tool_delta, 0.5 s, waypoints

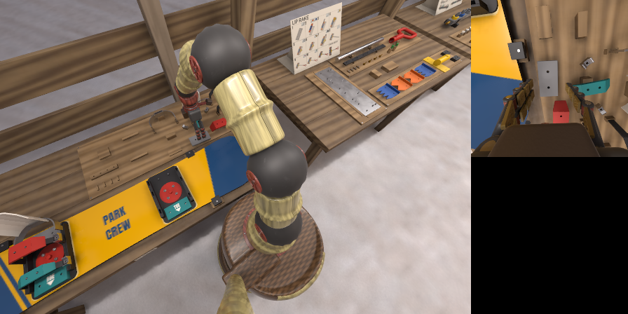R -189 782 578, 0 100 0, -46 0 89, 74. Base. Camera 865, 0 88 48, 100 0 0

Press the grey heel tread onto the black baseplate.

R502498515500500500500 B500500500
